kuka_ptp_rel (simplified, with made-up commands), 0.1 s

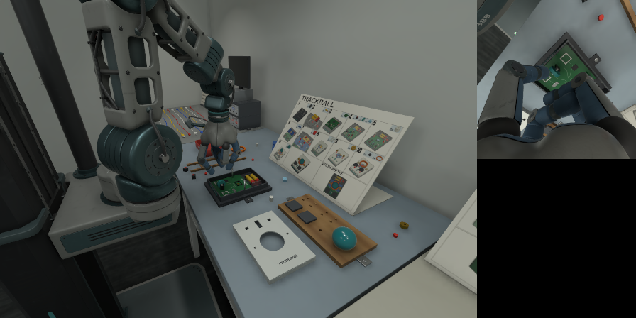R joints 73 -106 -3 136 -5 46 34, 316 -1 897, -1 6 -100, 100 4 -1, 38, tips 0 -29 158, -14 0 130, 0 28 158, 23 0 97. Torso joints 551. Base. Camera 118 -572 1224, 37 81 -45, 90 -43 -2

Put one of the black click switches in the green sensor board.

PTP_REL {A1 -0.30, A2 -0.27, A3 0.05, A4 -0.13, A5 0.52, A6 0.32, A7 0.23}
GRIP(38.2)
